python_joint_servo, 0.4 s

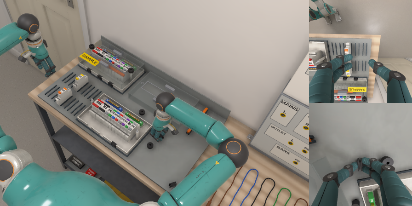R joints 123 63 -86 107 101 -82 -84, 496 -129 33, -1 0 -100, -90 45 1, 8, tips 0 -14 146, 12 11 147, -12 10 147. L joints 152 91 -110 86 -68 98 94, 518 405 188, 0 0 -100, 31 95 0, 38, tips 0 28 146, 12 -27 147, -12 -27 147. Torso joints 350. Base. Camera -137 -274 1126, 57 17 -80, 35 -93 6
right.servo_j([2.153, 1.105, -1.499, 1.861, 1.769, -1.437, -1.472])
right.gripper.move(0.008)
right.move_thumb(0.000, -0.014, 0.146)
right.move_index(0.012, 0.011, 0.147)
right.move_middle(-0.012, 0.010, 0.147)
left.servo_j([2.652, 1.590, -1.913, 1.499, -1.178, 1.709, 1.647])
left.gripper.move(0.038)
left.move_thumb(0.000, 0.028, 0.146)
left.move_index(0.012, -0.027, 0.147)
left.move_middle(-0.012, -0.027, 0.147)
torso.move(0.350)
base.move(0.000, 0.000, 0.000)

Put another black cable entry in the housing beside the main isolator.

right.servo_j([2.195, 1.104, -1.465, 1.845, 1.815, -1.494, -1.482])
right.gripper.move(0.000)
right.move_thumb(0.000, 0.025, 0.117)
right.move_index(0.012, -0.021, 0.127)
right.move_middle(-0.012, -0.021, 0.127)
left.servo_j([2.652, 1.593, -1.913, 1.501, -1.179, 1.709, 1.646])
left.gripper.move(0.037)
left.move_index(0.012, -0.026, 0.147)
